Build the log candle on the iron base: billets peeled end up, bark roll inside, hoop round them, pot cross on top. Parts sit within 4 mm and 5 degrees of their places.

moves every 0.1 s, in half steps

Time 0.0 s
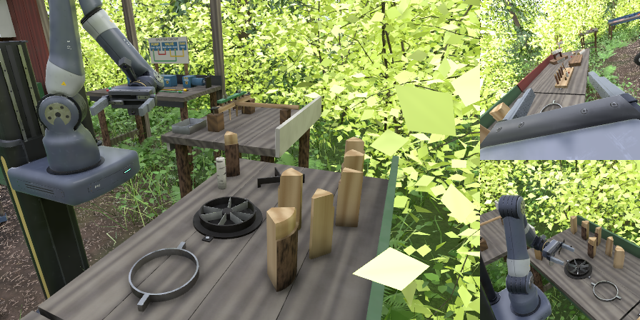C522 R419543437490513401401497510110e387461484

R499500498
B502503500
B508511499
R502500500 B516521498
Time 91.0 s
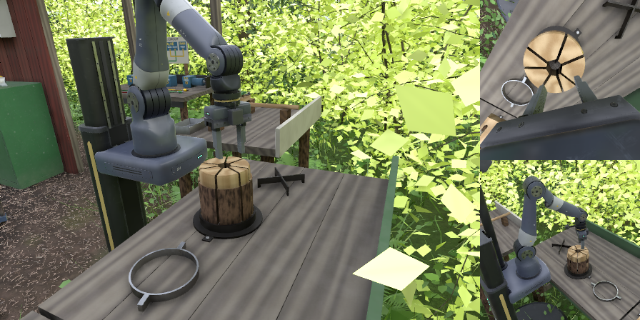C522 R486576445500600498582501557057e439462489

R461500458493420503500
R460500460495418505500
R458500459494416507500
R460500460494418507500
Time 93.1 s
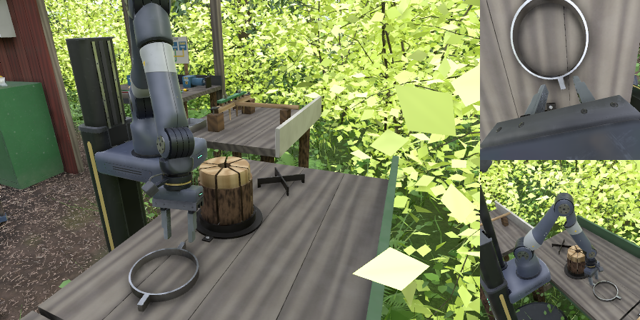C522 R455616412495599484403500525052e444481451

R498506501
R498516501
R498530501
R500538500
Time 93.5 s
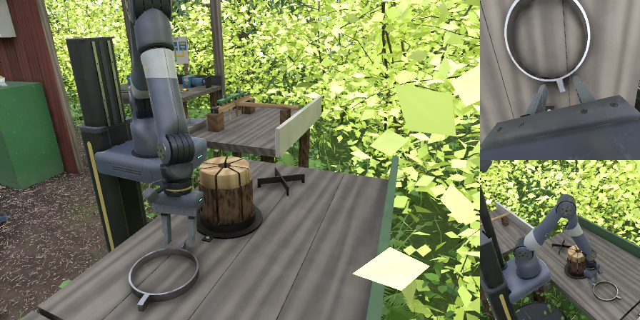C522 R454621412495599484403499526052e445484449

R500532502
R500520502500500500460
R498510501498500500460
R500502500498500500460
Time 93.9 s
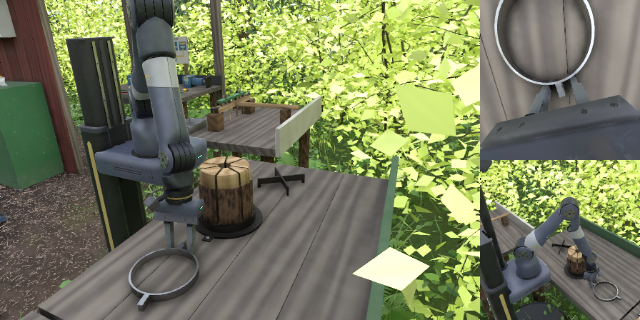C522 R454625412495599483403500526037e447487445

R500498502500500500460
R500498500500500500467
hold
hold
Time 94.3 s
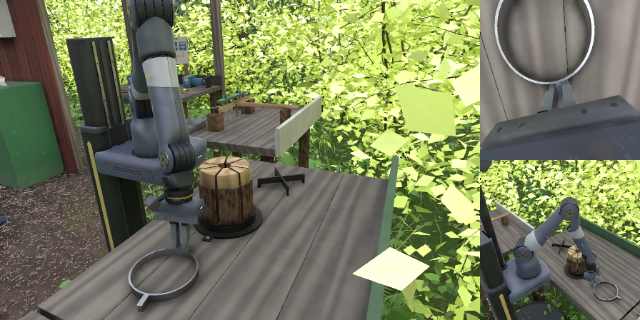C522 R454625412495599484403500526012e447487445

hold
hold
R498496501
R498490501
R500472500
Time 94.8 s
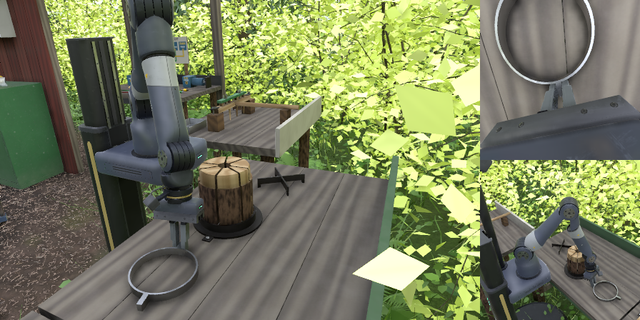C522 R454624412495599484403500526012e446487446

R500452498
R500428500
R500404500
R500386500
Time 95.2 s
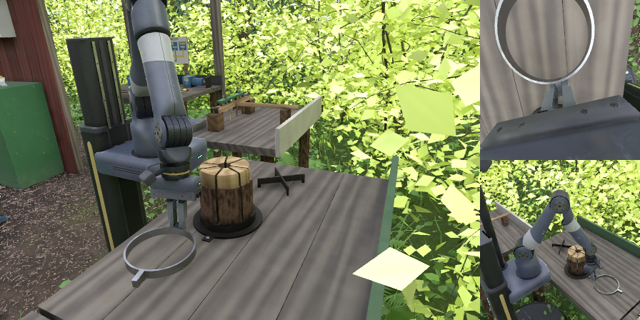C522 R454607412496599484403500526012e442477456

R500382500500498502500
R500388500
R500396500
R500420500498500500500
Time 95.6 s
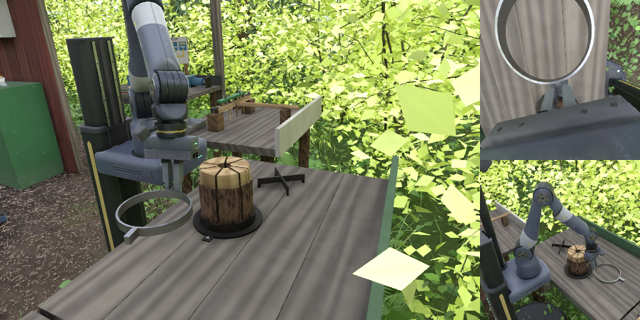C522 R455586412495599485403499525012e435466473

R500444498
R499468498
R498484500
hold
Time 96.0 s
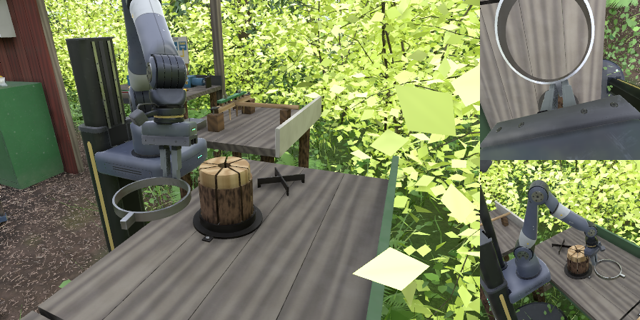C522 R455578412496599485403500525012e432464478

hold
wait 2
R504498507498502501500
R511498521498504501500
R530498548498508500500
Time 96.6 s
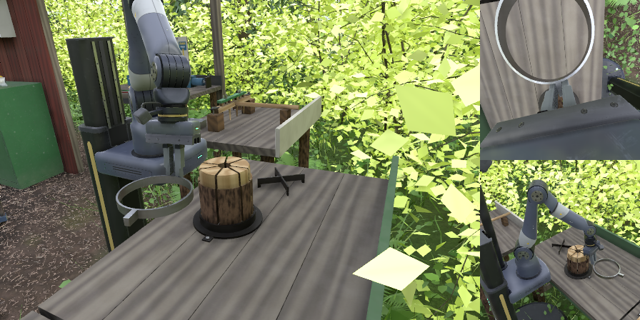C522 R457578415495599484404499527012e433463479

R549498573500512498500
R561496592500514500500
R563498599500514500500
R566498602500512500500
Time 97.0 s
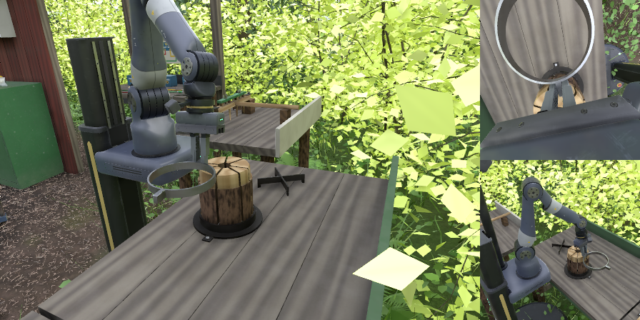C522 R469578435493599485407499537012e435461488

R566498604500508500500
R566498604500506500500
R566498602500506500500
R560498594498506500500
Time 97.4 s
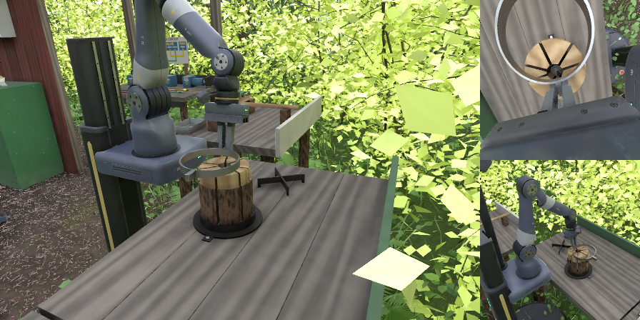C522 R484578457492599485409499542012e437460496

R555498583498504500500
R536504556498502500500
R518510529
R506508512
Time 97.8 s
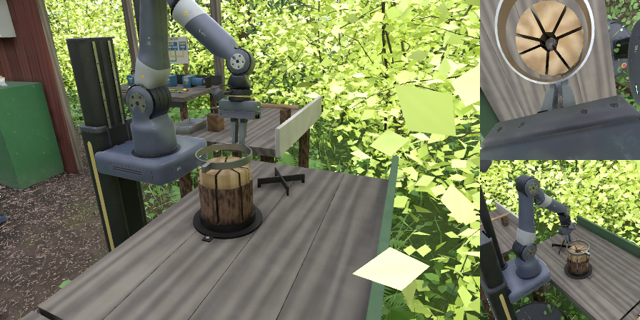C522 R490579468492598484410500544012e441461498

R501502502500502502500
hold
hold
hold
R498500500
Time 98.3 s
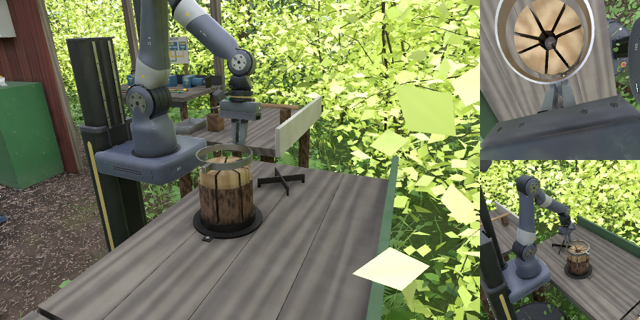C522 R491580468491598485410499544012e442461498

R498506500
R496508499
R497508497
R497508497
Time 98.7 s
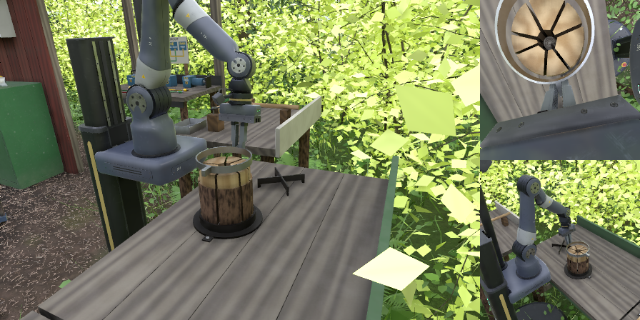C522 R490582468491598485410499544012e443461498

R498508500
R498508500498500501500
R498508500
R498508500
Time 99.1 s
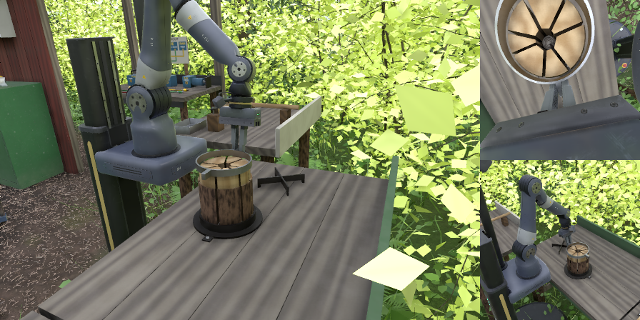C522 R490584468491598484410499544012e445462497

R500508500
R500506500
R498506500
R498508500
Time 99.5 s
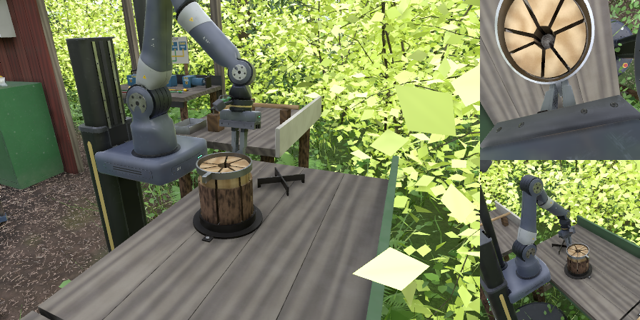C522 R490586468491598484410499544012e447463496

R499508498
R499508498
R498508500
R498508500
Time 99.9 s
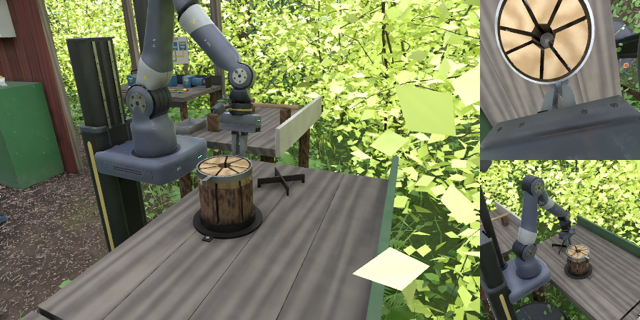C522 R490588468491598484410499544012e449463495

R498508500
R498508500
R498506500
R498506500
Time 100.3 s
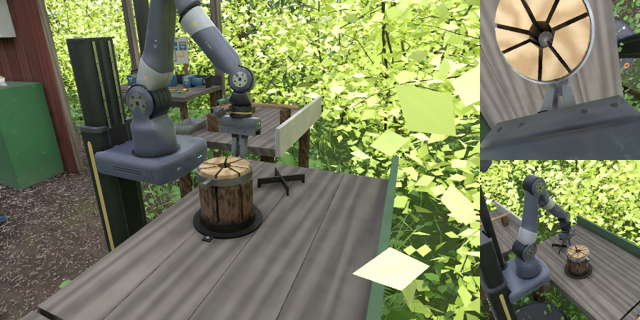C522 R490591468491598484410499544012e450464495

R498508500
R500508500
R500506500
R498502500
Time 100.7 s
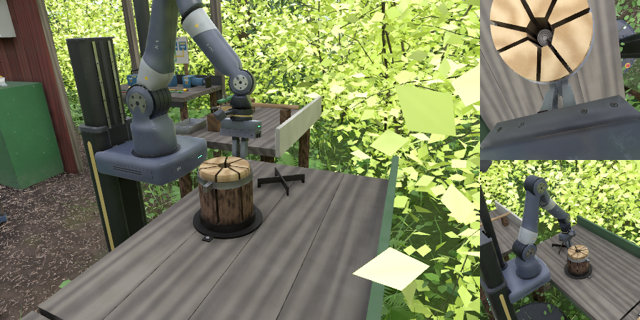C522 R490592468491598484410499544012e452465494

hold
hold
R498502500500500500522
hold
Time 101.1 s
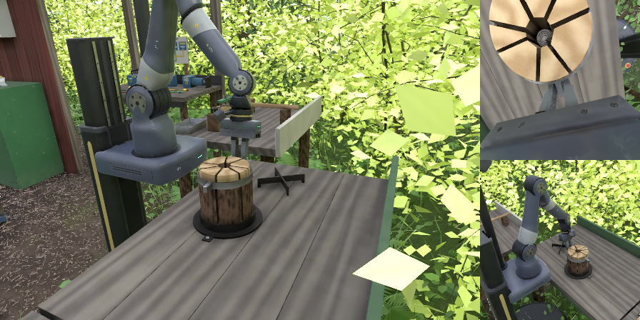C522 R490593468491598484410499544021e452465494

hold
hold
R500498498
R500490500
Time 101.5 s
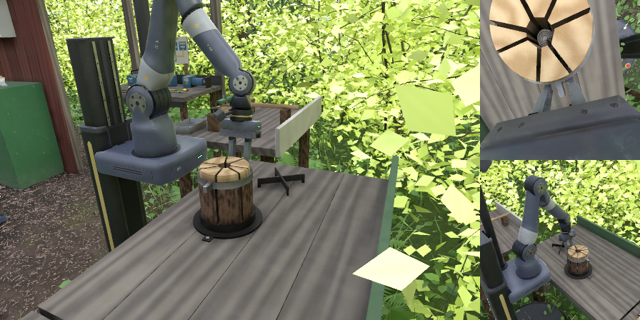C522 R490593468491598484410499544034e452465494

R501478502500498500500
R511460513496490501500
R526446529489484504500
R544454549480474506500
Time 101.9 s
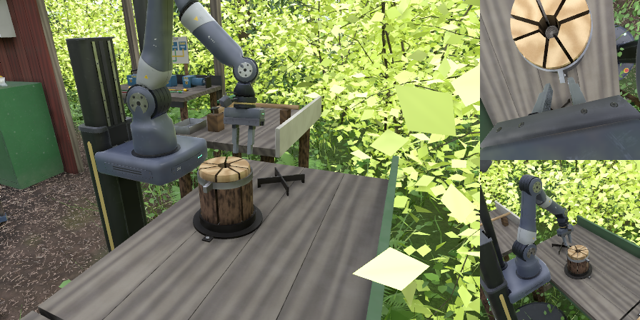C522 R494583472491597477407500536034e448463498

R559470563474464506492
R568490571470462507500
R573506575470462505500
R575530575470462503500
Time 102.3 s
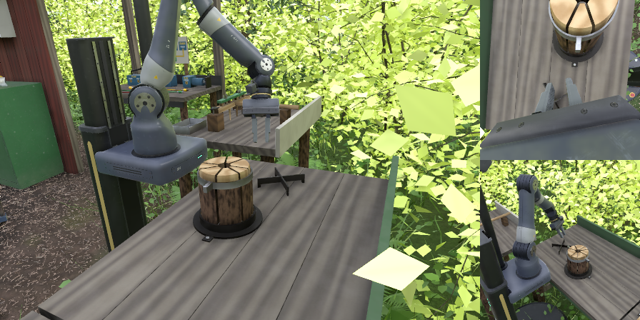C522 R510582487497589454400500508026e456465508

R571556574469466501500
R566582569471470499500
R554596558478476499500
R534596537486484499500
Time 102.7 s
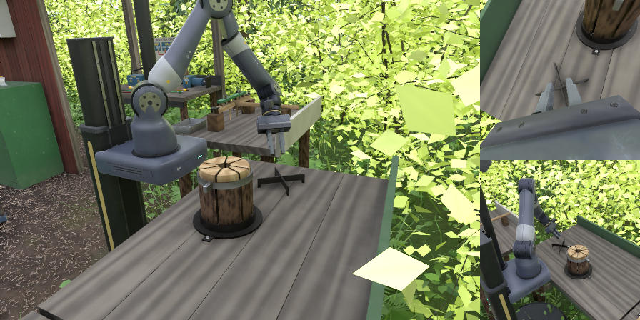C522 R523600501508577437401499487026e477480524

R518582519492492500500
R505552503
R500528500
hold
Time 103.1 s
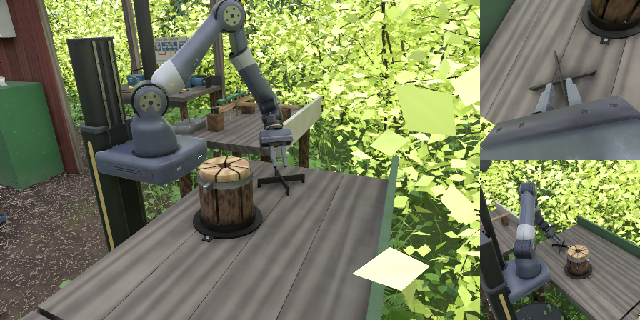C522 R525611503509576435401499485026e486490529

hold
R499498498
hold
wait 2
R497506497
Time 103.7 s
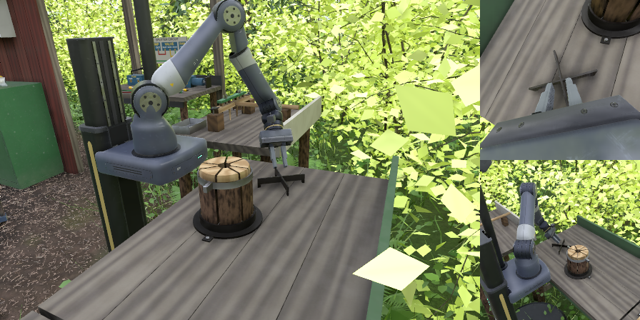C522 R525611503509576436401499485026e486490529

R497516497
R497530497
R499538498
R499532498
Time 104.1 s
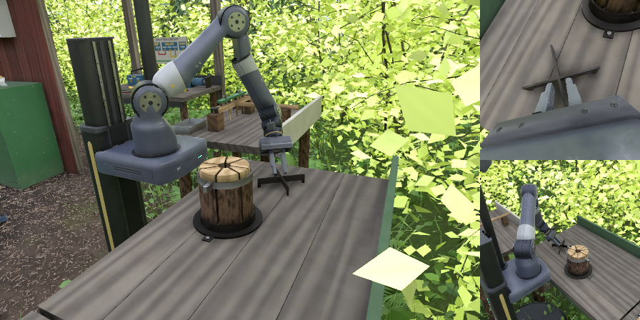C522 R525617502509576435401499485026e489494530

R499522498502498499474
R498510500
R498502500500500500500
hold
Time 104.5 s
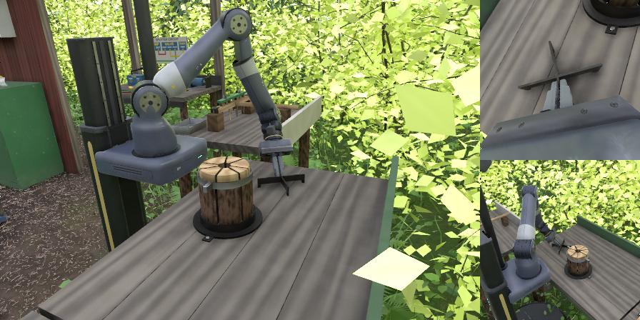C522 R525620502509576436401499484005e491496530

hold
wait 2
R498494500
R498484500
R498460500
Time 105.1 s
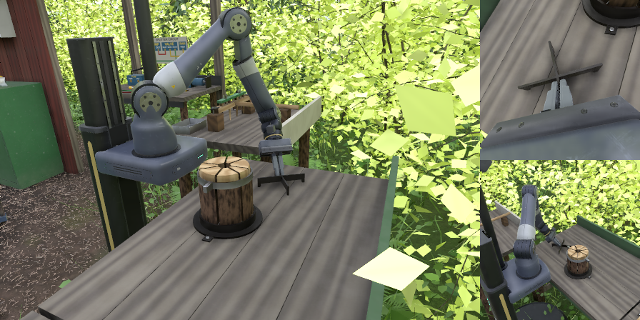C522 R525618502509576436401499484005e490495530

R499436498
R493412494
R485400486
R471396466498498500500
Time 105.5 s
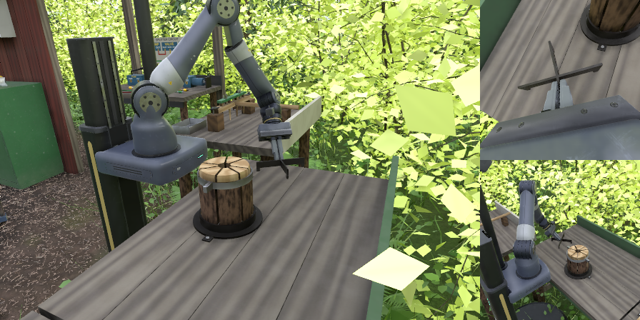C522 R524604502509577436401499484005e479483526

R457398449498496500500
R444398433500496500500
R437406428498496500500
R433426425
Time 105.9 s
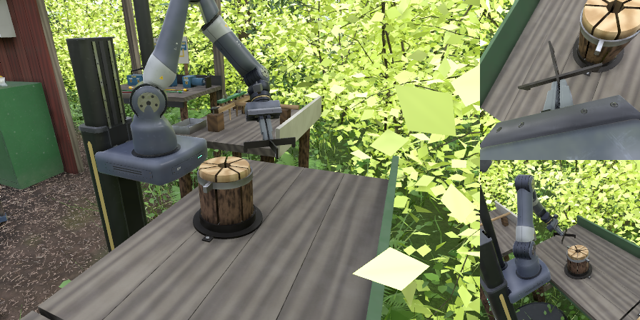C522 R512580488512577437402499481005e458467515

R434448423
R434472423500502502500
R432488422500504502500
R432496422498506500500
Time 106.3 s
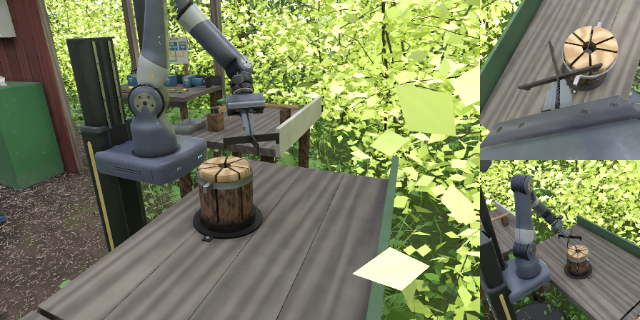C522 R497573471511577437402499482005e441461507

R434498423498506500500
R437498428498506500500
R443500435498506500500
R460504454498506500500
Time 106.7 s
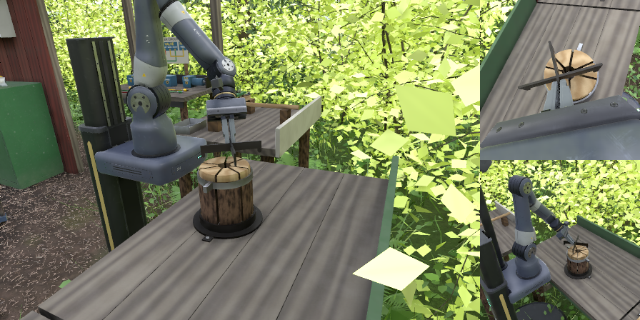C522 R484574456508577436401499486005e433459504

R476510472
R489512487500502500500
R497512495
hold
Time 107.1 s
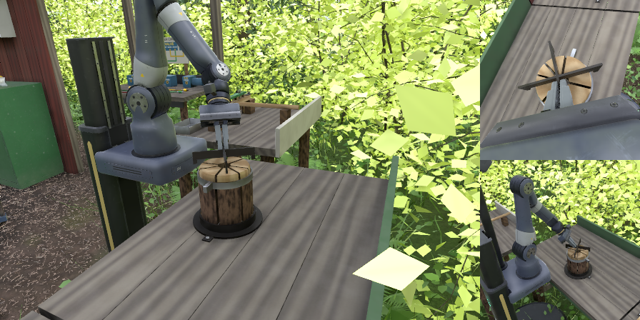C522 R481576452507577436401499488005e435459502

R500500500
hold
hold
R498500500
R498502500
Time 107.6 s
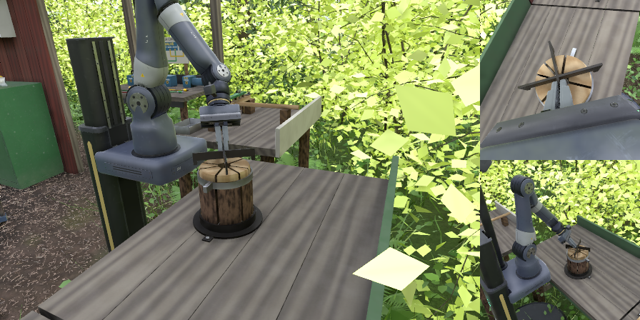C522 R481577452507577436401499488005e435460502

R499504498
R499506498498502501500
R498506500
R500506500500500500500
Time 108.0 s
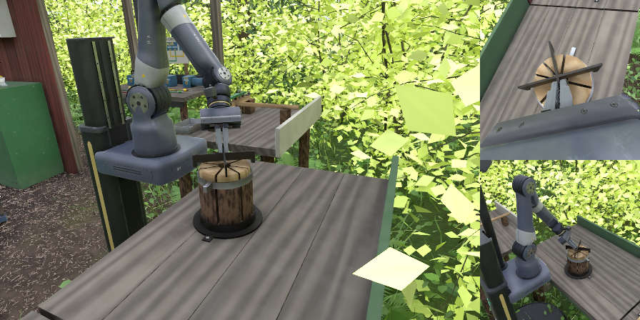C522 R481578452506576435401499489005e438460501

R500506500
R498506500
R498506500
R500506500
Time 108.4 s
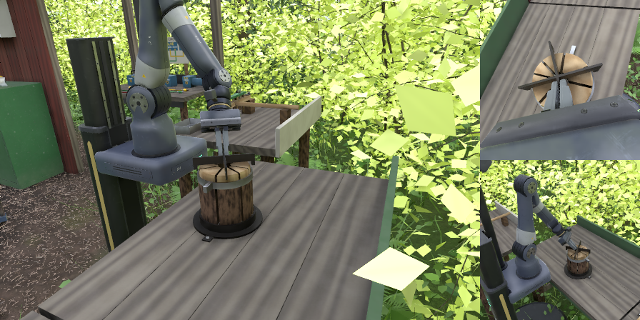C522 R481580451506576436401499489005e440460501

R500508500
R498506500
R498504500
hold
